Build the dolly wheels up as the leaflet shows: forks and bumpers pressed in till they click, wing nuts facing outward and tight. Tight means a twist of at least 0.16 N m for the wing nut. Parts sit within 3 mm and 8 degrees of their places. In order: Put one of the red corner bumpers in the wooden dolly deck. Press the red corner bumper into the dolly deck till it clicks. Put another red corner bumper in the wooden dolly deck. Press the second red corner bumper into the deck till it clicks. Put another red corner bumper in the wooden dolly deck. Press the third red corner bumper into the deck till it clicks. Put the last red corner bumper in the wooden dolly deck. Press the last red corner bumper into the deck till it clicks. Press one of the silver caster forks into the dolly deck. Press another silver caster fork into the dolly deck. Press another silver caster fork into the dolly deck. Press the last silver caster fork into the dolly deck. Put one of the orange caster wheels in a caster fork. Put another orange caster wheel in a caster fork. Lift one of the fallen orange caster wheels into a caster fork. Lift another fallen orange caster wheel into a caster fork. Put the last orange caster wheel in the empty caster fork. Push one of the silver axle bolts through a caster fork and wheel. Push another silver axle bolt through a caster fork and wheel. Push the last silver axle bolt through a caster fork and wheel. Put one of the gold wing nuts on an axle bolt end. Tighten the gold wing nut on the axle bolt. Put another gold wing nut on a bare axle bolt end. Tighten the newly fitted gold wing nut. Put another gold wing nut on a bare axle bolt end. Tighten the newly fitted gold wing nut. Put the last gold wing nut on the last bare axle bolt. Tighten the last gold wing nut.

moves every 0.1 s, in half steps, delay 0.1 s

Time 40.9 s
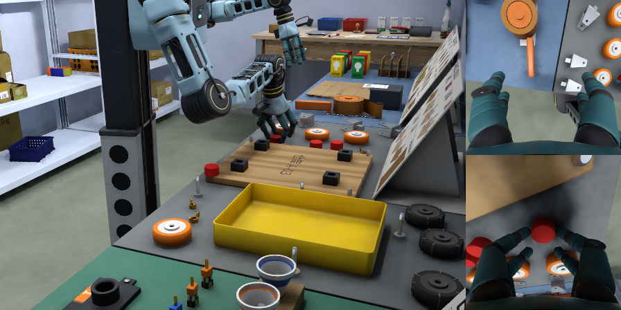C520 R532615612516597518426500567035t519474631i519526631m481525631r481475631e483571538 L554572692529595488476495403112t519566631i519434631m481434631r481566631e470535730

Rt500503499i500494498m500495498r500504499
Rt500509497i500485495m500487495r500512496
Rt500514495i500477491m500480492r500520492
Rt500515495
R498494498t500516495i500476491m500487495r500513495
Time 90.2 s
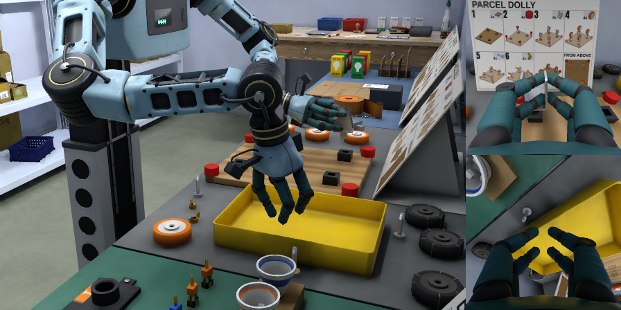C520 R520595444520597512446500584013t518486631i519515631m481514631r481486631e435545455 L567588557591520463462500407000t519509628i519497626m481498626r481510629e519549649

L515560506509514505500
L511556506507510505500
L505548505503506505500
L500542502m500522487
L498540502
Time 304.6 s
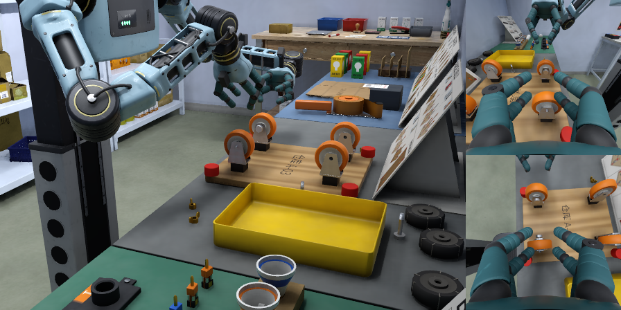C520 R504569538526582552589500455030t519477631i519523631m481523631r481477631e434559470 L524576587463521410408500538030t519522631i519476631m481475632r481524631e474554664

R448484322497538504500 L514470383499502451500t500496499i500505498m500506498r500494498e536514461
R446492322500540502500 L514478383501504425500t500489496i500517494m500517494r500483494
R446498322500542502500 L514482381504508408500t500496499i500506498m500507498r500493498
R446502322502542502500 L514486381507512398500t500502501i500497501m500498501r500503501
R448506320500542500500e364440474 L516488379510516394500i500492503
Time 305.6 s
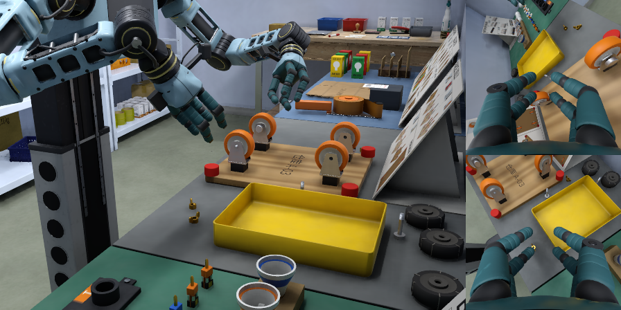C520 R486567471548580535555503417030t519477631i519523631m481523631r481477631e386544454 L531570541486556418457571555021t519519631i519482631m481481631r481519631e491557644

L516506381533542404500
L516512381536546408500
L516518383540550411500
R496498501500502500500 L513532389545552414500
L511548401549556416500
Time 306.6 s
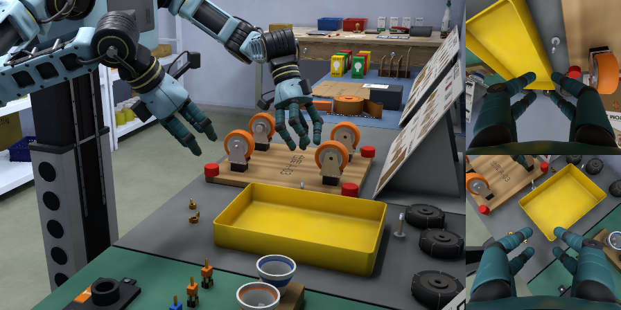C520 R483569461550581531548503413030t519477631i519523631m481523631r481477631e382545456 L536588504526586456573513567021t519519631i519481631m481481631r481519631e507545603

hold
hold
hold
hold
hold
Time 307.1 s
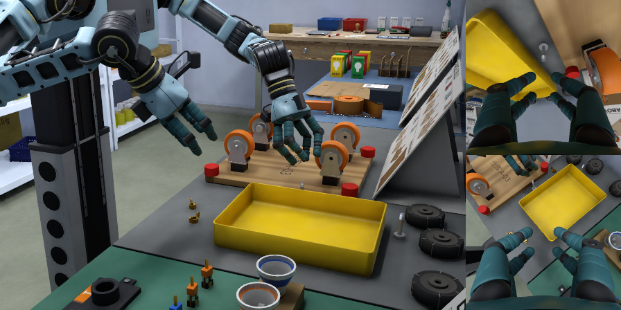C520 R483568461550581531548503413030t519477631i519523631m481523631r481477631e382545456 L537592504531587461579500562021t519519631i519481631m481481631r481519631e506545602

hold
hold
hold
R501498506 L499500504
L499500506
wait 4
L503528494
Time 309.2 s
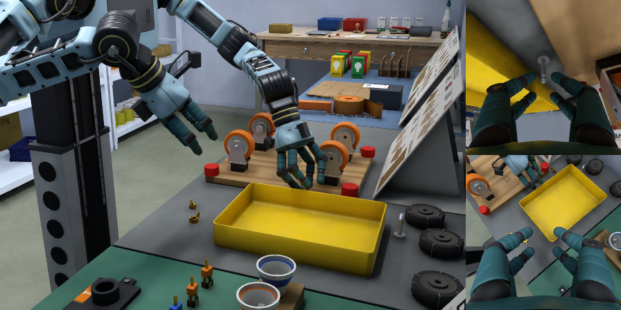C520 R483568461550581531548503413030t519477631i519523631m481523631r481477631e382545456 L539607501531587461579500562021t519519631i519481631m481481631r481519631e502548596

hold
Lt500496500i500504500r500496500
Lt500496500i500504500m500505500r500496500
Lt500496500i500504500m500505500r500496500
Lt500496500i500504500r500496500
Lt500496500i500504500m500505500r500496500
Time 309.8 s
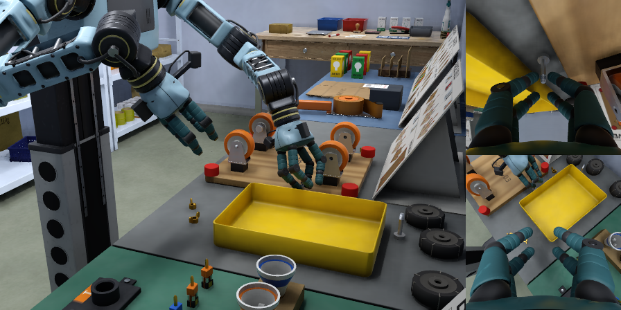C520 R483568461550581531548503413030t519477631i519523631m481523631r481477631e382545456 L539607501531587461579500562009t519512631i519487631m481488631r481513631e502548596

Lt500496500i500504500m500505500r500496500
Li500505500m500505500r500496500
Lt500501500i500499500m500505500r500496500
Lr500496500
Li500499499r500495500
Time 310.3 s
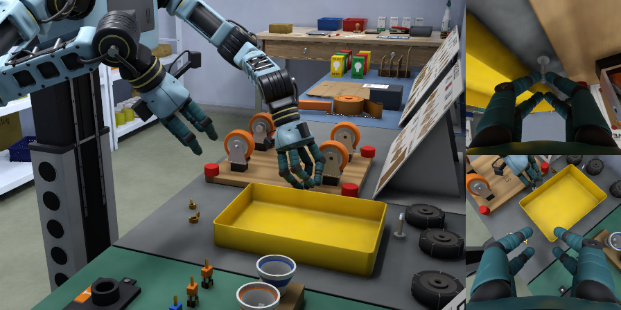C520 R483568461550581531548503413030t519477631i519523631m481523631r481477631e382545456 L539607501531587461579500562007t519511631i519488631m481494632r481508631e502548596

Lt500495499i500507498m500505498r500496498
Lt500492497i500512496m500508495r500492496
Lt500495498i500508498m500506497r500496497
L498492502
L500484502t500496499r500496498
L500468502i500507497r500495498
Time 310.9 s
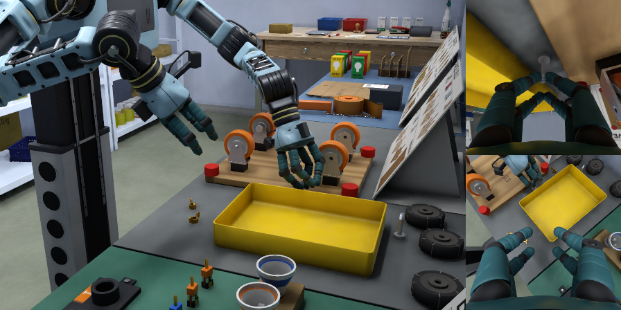C520 R483568461550581531548503413030t519477631i519523631m481523631r481477631e382545456 L539606501531587461579500562003t519509631i519490631m481495631r481508631e502548596

L500452502
L500424502t500495498i500508497
L500398502m500506497
L500368502r500494498
L500348502t500494498i500509496m500507497r500493497
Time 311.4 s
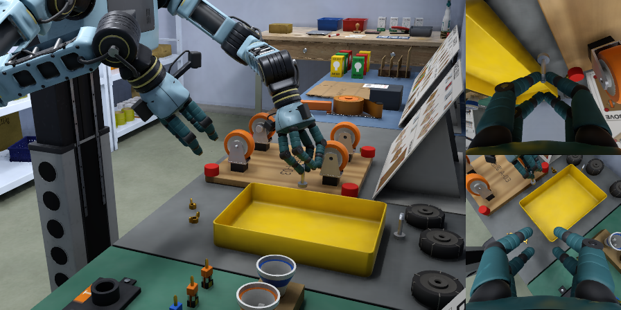C520 R483568461550581531548503413030t519477631i519523631m481523631r481477631e382545456 L539594501531587461579500562003t519509631i519490631m481495631r481508631e505545598

L498356502t500494497i500511495m500508496r500492496
L498382502t500493497m500509496r500491496
L497426504
hold
hold
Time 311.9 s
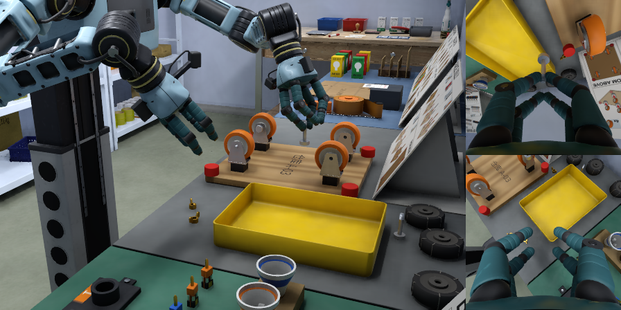C520 R483568461550581531548503413030t519477631i519523631m481523631r481477631e382545456 L539571501531587461579500562002t519509631i519490631m481495631r481507630e510537598

hold
hold
hold
B503502500
B510509500
B522519499
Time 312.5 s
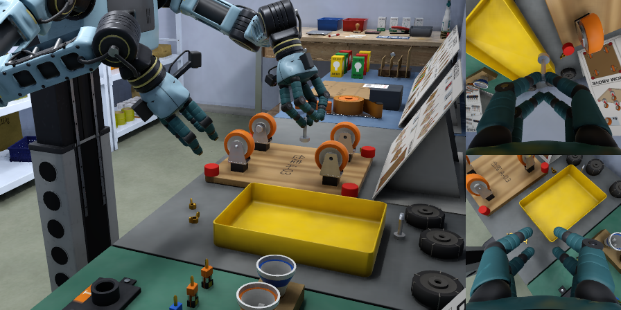C520 R484568462551580531548503413030t519477631i519523631m481523631r481477631e384545456 L540570501531587461579500562002t519509631i519490631m481495631r481507630e512537598

B533529499
L511502508 B541536499
B545540499
B547540499
B545538499
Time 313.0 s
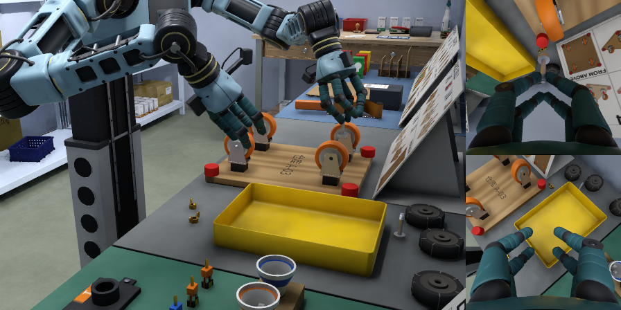C520 R508568470550581531548503412030t519477631i519523631m481523631r481477631e404545463 L564571510530587461579500561002t519509631i519490631m481495631r481507630e531537605

B539533499
B529526499
B518517500
hold
hold
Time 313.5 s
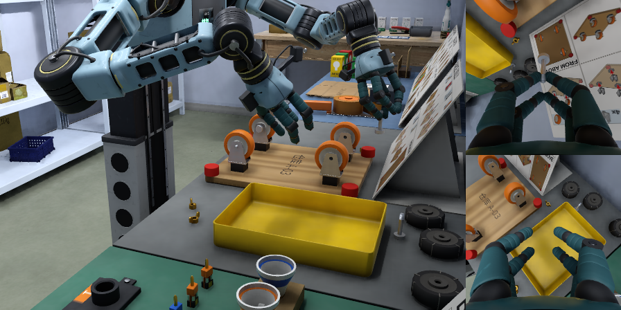C520 R527569477550581531548503412030t519477631i519523631m481523631r481477631e425545471 L583571516530587460579501561002t519509631i519490631m481495631r481507630e553536612

hold
hold
hold
hold
hold
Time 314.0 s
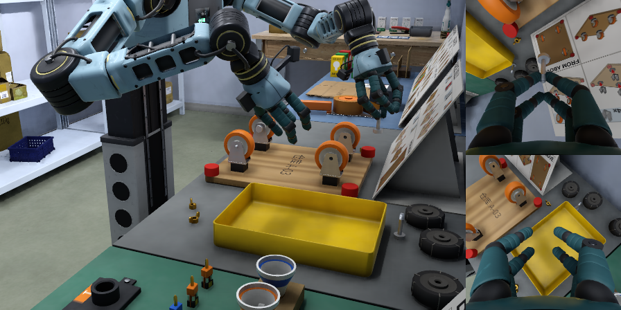C520 R526569476550581531548504412030t519477631i519523631m481523631r481477631e425545471 L582571516530587461579500561002t519509631i519490631m481495631r481507630e553536612

hold
hold
hold
hold
hold
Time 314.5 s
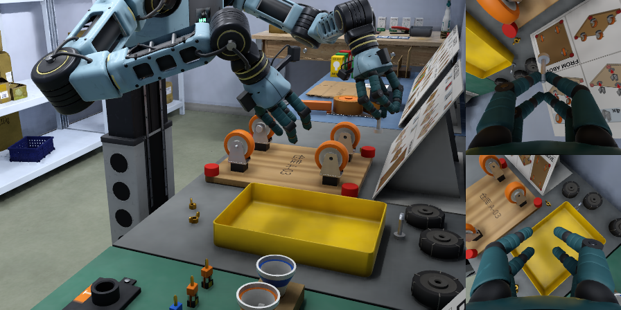C520 R526568476551581531548503412030t519477631i519523631m481523631r481477631e425545471 L582570516530587461579500561002t519509631i519490631m481495631r481507630e553536612

R519500535498490502500t500495500i500505500m500505500r500495500 L496502516490486513500
R534502560496482501500 L492504529478472525500
R534502560496482501500 L489508545467456542500
R522500542 L490510555462446553500
R507498519498494500500 L487512559460440563500
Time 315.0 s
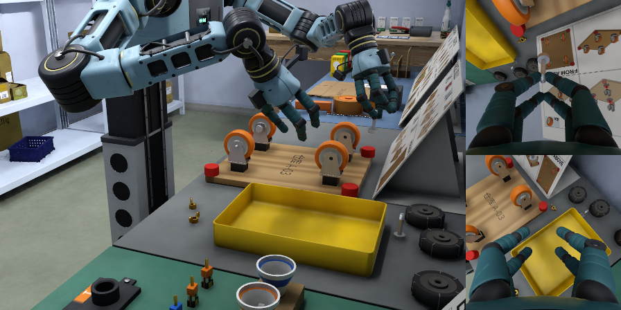C520 R530569483547582533554503416039t519472631i519528631m481527631r481473631e429543468 L581571520525586455568517571002t519509631i519490631m481495631r481507630e553540617

L483512560462438567500
L483512560463438571500
L485514560467438574500
L487514563470440576500
R504500511500498500500 L487514563474442579500
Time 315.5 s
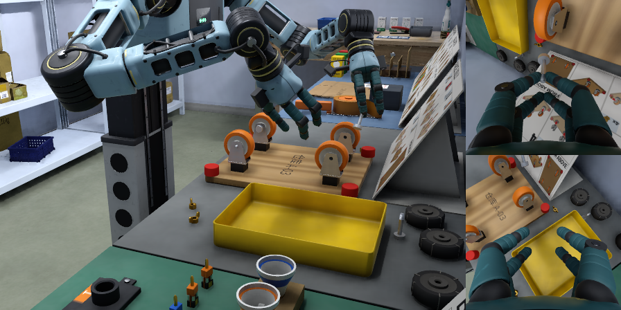C520 R531569484547582534556502417040t519472631i519528631m481528631r481472631e431543468 L577574531506579439511560579002t519509631i519490631m481495631r481507630e546553633

R527502549498486502500 L487514563478444582500
R553504591495472503500e590520491 L485514560479446584500
R576506627493460503500e633538502 L485516560483450584500
R587508645491452503500e657552522 L487516561487452587500
R593506651494450501500 L487514561491454588500
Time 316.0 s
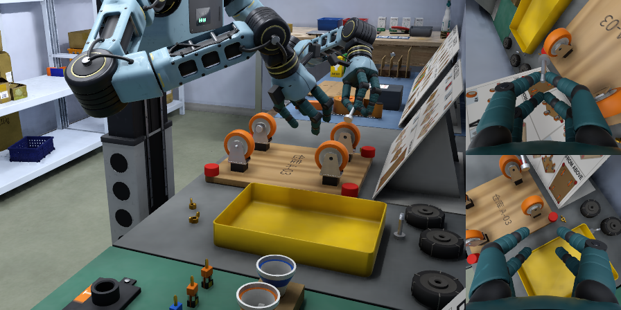C520 R540571500539583539569502428040t519472631i519528631m481528631r481472631e447547467 L574577542488569428450558564002t519509631i519490631m481495631r481507630e538560643

R592506655494450501500 L485514560495456590500
R590504655496450499500 L483514560496458592500
R587506651496450499500 L481514558498462591500
R573504630498456498500 L487512549500470579500
R558502602498466498500 L488508539503478561500
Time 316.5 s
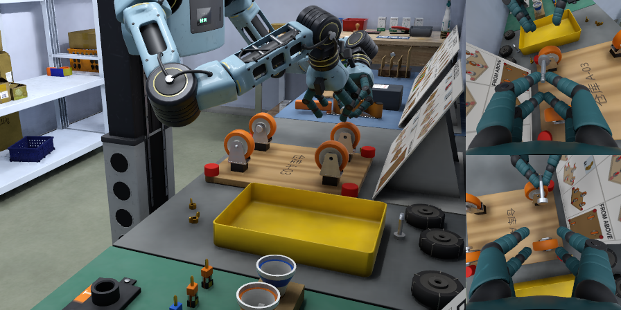C520 R557572528524585547589501454040t519472631i519528631m481528631r481472631e477553479 L571579553472554421411516543002t519509631i519490631m481495631r481507630e531564649

R535500564 L492504523502488539500
R517500533500490498500
R504498513500496498500
hold
hold
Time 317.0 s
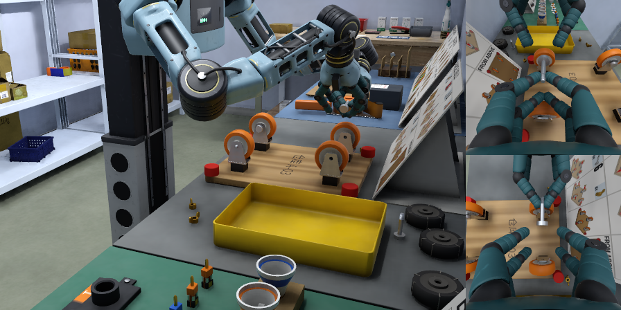C520 R562573536520585549593500462040t519472631i519528631m481528631r481472631e484552484 L570580556467550420407500538002t519509631i519490631m481495631r481507630e530565650

R498500502
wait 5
L498500500
R496500497
Lt500494498i500512495
hold
L496498499
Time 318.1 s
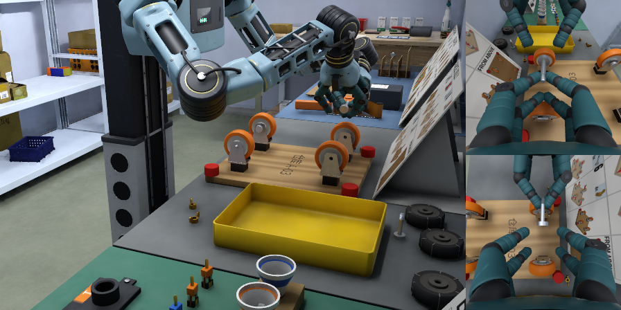C520 R562573536520585549593500462040t519472631i519528631m481528631r481472631e484553483 L570580556467550420407500538002t519509631i519490631m481495631r481507630e530565649

R498498500
hold
L498498500
R501508506507500497500t500505500i500495500m500495500r500505500
R504526517520500491500
R507540523528500488500i500495500
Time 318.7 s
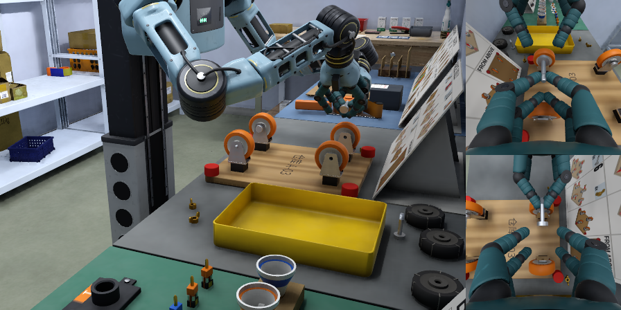C520 R562573536520585549593500462039t519472631i519528631m481528631r481473631e484553483 L570580556467550420407500538002t519509631i519491631m481495631r481507630e530565649

R506542525530500486500t500505500i500495500m500496500r500504500
R505532519524500489500t500504500i500495500m500496500r500504500
R502520512t500504500i500495500m500496500r500504500
Rt500504500i500495500m500496500r500504500
Rt500504500i500495500m500496500r500504500
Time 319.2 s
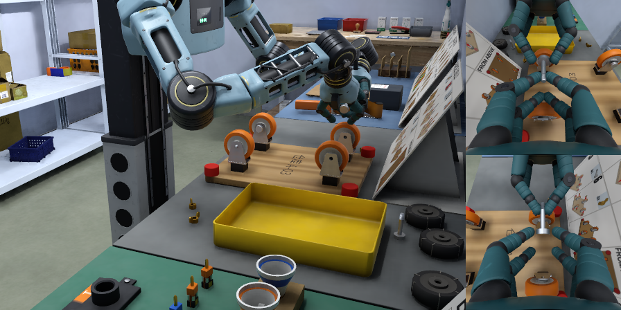C520 R564580541525574563593500463023t519480631i519519631m481520631r481480631e478558486 L570580556467550420407500538002t519509631i519491631m481495631r481507630e530565649

Rt500504500i500495500m500496500r500504500
Rt500499500i500498500m500496500r500504500
Rt500499500i500500499m500496500r500504500
Rm500496501r500504501
Rm500496501r500504501
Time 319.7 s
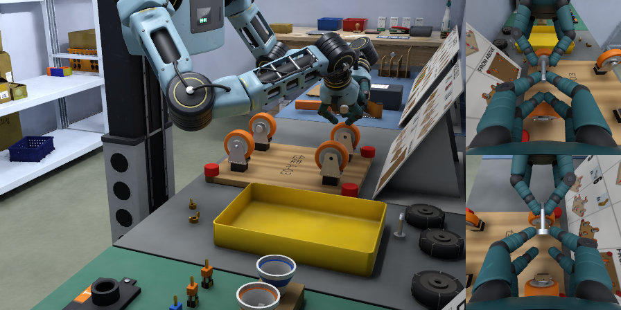C520 R564580541526573563593500462020t519481631i519517631m481515631r481485631e478559486 L570580556467550420407500538002t519509631i519491631m481495631r481507630e530565649

Rt500503499i500495499m500497499r500502499
Rt500507498i500489497m500493496r500507496
Rt500508498i500488497m500492496r500508496
hold
hold
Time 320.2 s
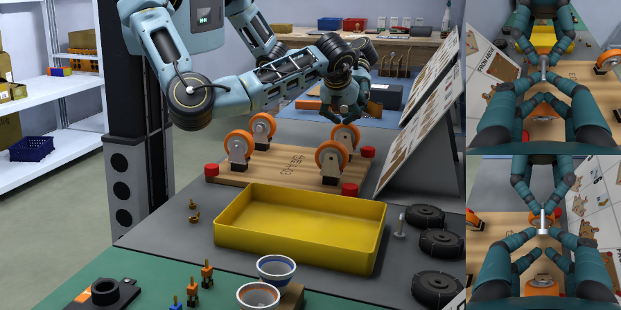C520 R564580541526573563593500462016t519483631i519515631m481508629r481492629e478559486 L570580556467550420407500538002t519509631i519491631m481495631r481507630e530565649

Rm500498499r500502499 Lt500497499i500505498m500504498r500496498
Ri500489496 Lt500501500i500499500m500501500r500501500
Lt500502500i500498500m500498500r500502500
Lt500504500i500496500m500496500r500504500
Lt500510500i500490500m500487500r500510500
Lt500522499i500478499m500476500r500521500
Lt500530500i500469500m500466501r500532501
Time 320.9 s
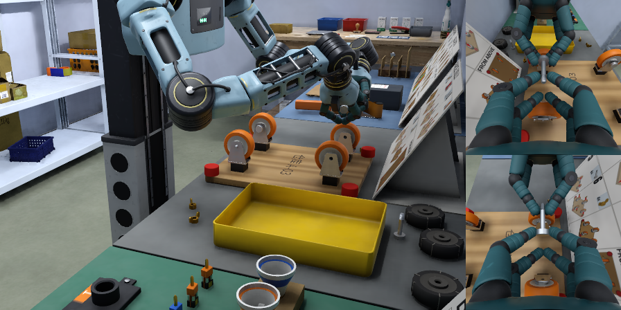C520 R564580541526573563593500462016t519483631i519515631m481507628r481493628e478559486 L570580556467550420407500538011t519514631i519487631m481491631r481511631e530565649

Lt500531499i500468500m500464500r500534500
Li500477500
hold
hold
hold
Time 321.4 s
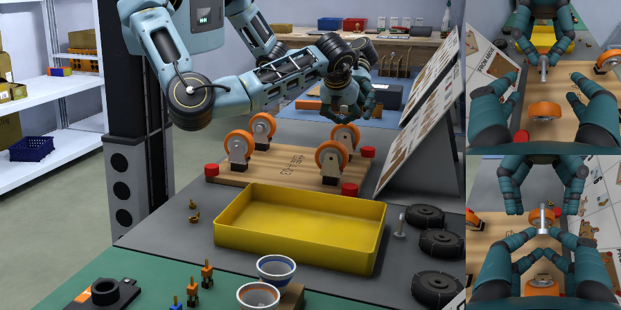C520 R564580541526573563593500462016t519483631i519515631m481507628r481493628e478559486 L570580556467550420407500538082t519550631i519451632m481451632r481548631e530565649

L499506506498500502500
L504518517491500503500
R496508497498500502500 L508530527487500504500
R495526495491502505500 L509538534483500506500
R495544493485502506500 L507540531483500508500
